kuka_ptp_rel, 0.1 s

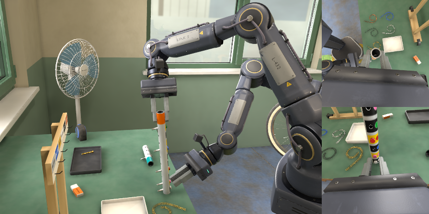R joints -17 85 28 93 5 -33 121, 439 274 43, 43 74 -53, 87 -50 0, 20. L joints -27 47 -50 71 -11 93 119, 471 325 279, -43 35 -83, 74 66 -11, 25. Torso joints 561. Camera -32 913 582, 62 -72 -33, -75 -66 4

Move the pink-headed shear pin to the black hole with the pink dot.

R: PTP_REL {A1 -0.19, A2 0.16, A3 0.00, A4 -0.38, A5 0.13, A6 0.15, A7 -0.05}
L: GRIP(0.4)
